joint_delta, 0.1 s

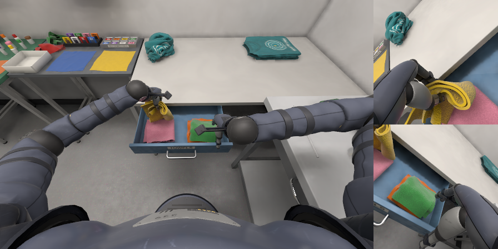R joints 82 45 -104 139 34 -87 100, 405 -123 887, 0 0 -100, 100 0 0, 94, tips 15 -8 124, 21 101 126, 4 101 126, -13 101 122, -28 100 105. L joints 52 38 -63 101 33 -71 49, 591 141 854, 2 0 -100, -99 14 -2, 6, tips 16 -32 126, 20 -54 126, 3 -53 126, -13 -47 122, -27 -49 109. Torso joints 676. Base. Head 0 56. Camera 121 0 1375, 56 0 -83, 0 -100 0

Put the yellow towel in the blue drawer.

R500500500500500500500501t500500500i500500500m500499500l500501500 L466522500558433506550494t502473490i500514494m501507497r500500499l500500500 B500500500
